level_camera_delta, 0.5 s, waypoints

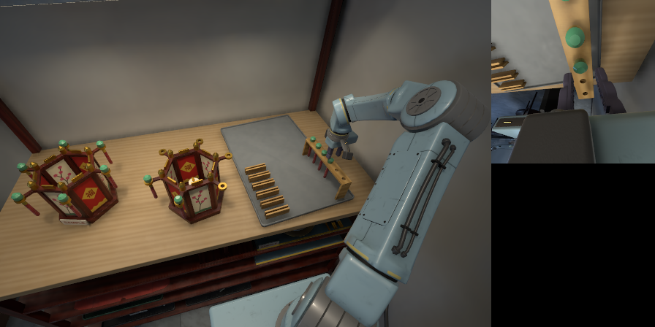R 312 605 627, 0 100 0, 94 0 33, 30. Base. Camera 747, 0 72 69, 100 0 0

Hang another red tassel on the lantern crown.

R501526500500500500495
